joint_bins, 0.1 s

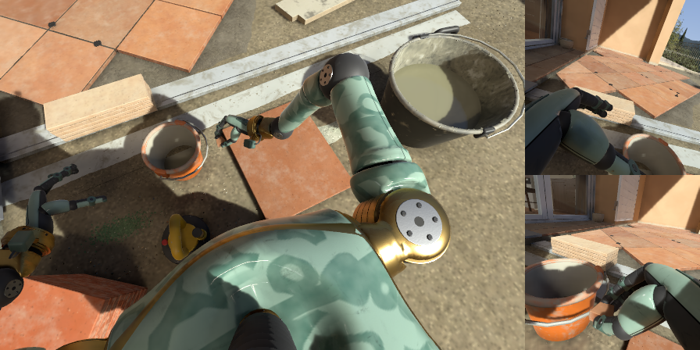R joints 94 20 20 88 -59 38 42, 457 -66 151, 4 66 -75, 98 11 15, 15, tips 13 24 104, 18 51 106, 3 52 105. L joints 139 41 -25 125 -69 58 68, 397 230 292, 36 -79 -49, -91 -40 -2, 81, tips 13 10 103, 18 -89 104, 3 -89 105. Torso joints 24. Camera 104 -24 738, 32 -16 -93, -44 -90 0

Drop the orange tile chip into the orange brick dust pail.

124 116 135 113 130 120 134 2 128 128 128 128 128 128 128 128 128 128 128 128 128 128 128 128 255 128 128 128 128 128 128 128 128 128 128
